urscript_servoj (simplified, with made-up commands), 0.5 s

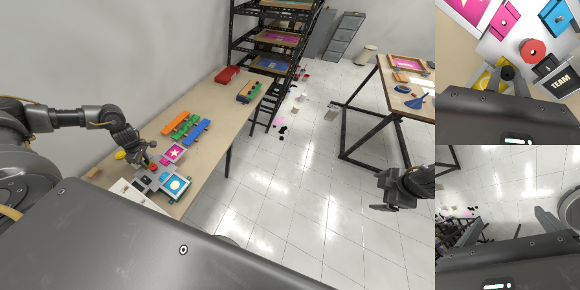R joints 103 62 -119 113 -65 -20 56, 507 -455 206, 31 -13 -94, -94 11 -33, 110. L joints 78 76 -106 112 -64 -13 -132, 359 497 103, 1 0 -100, -97 -25 -1, 27. Torso joints 889. Base. Head 20 52. Camera 122 25 728, 58 21 -79, 34 -94 0
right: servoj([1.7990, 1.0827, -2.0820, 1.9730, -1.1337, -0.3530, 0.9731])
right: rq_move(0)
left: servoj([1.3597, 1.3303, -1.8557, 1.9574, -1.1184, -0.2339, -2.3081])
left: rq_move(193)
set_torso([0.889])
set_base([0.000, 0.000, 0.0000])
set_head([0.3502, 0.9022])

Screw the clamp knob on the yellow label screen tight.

right: servoj([1.8709, 0.9365, -2.0621, 2.0733, -1.1837, -0.3291, 0.6565])
left: servoj([1.3496, 1.3349, -1.8533, 1.9612, -1.1135, -0.2386, -2.2494])
left: rq_move(167)
set_base([0.000, 0.000, 0.0001])
set_head([0.3476, 0.9022])
